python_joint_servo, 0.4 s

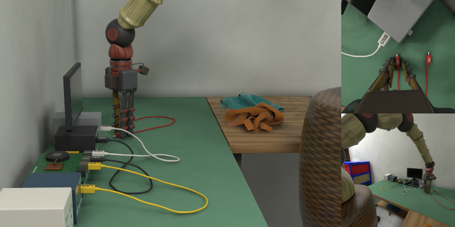R joints -17 44 25 70 0 42 -69, 693 199 23, 0 0 -100, 100 -8 0, 25. Torso joints 246. Base. Camera -336 1111 432, 65 -71 -26, -74 -68 0
arm.servo_j([-0.290, 0.761, 0.430, 1.216, 0.004, 0.727, -1.202])
arm.gripper.move(0.025)
torso.move(0.246)
base.move(0.000, 0.000, 0.000)

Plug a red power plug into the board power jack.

arm.gripper.move(0.000)
